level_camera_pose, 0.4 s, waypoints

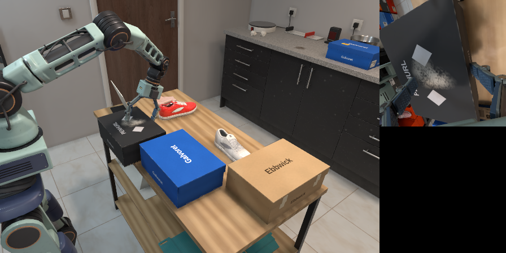R -217 655 1080, -33 91 -24, 74 41 53, 120. Base. Camera 762, 1 53 84, 100 -2 0
R446664520467591476574541553120 B500500500

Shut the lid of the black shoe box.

R449654521469592478575538554138
